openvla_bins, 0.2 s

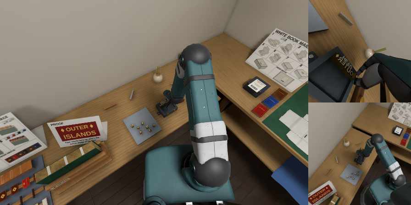R 118 -26 1025, 30 36 88, -51 -72 47, 4, tips 15 33 125, 15 61 126, 6 44 67. Base. Head -2 58. Camera 923, 0 -53 -85

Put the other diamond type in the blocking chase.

128 130 132 128 128 128 0 128 128 128 128 128 128 128 128 128 128 128 128 128 128
